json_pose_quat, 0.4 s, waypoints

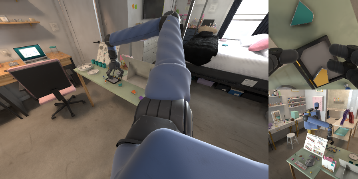R 600 -749 873, 4 -2 -100, 71 70 2, 50, tips 0 -37 160, 15 35 161, -15 35 161. Base. Head -66 39. Camera 89 -87 1375, 32 -70 -63, -91 -41 0
{"arm": {"position": [0.600, -0.749, 0.873], "rotation": [0.023, 0.385, 0.923, 0.001], "gripper": 0.050, "thumb": [0.000, -0.037, 0.160], "index": [0.015, 0.035, 0.161], "middle": [-0.015, 0.035, 0.161]}, "base": [0.000, 0.000, 0.000], "head": [-1.150, 0.681]}

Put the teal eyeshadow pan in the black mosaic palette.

{"arm": {"position": [0.573, -0.739, 0.868], "rotation": [0.012, 0.607, 0.794, 0.007], "gripper": 0.049}, "base": [0.000, 0.000, -0.001]}
